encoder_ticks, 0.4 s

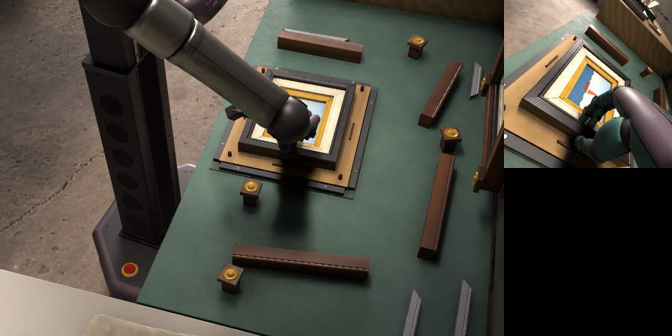R joints 76 79 47 101 -33 51 -114, 351 -130 49, -2 4 -100, -13 99 4, 18, tips 15 29 125, 24 62 125, 6 62 125, -10 42 56, -22 42 51. Torso joints 851. Base. Camera 630 -1013 1043, -25 61 -75, 93 38 0
2907,2945,2584,3201,1678,2632,752,18,15,29,125,24,62,125,6,62,125,-10,42,56,-22,42,51,851,0,0,2048

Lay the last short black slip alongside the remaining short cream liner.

2915,2927,2597,3199,1689,2654,750,30,15,25,125,24,70,125,6,70,125,-10,42,61,-21,40,56,851,0,0,2048
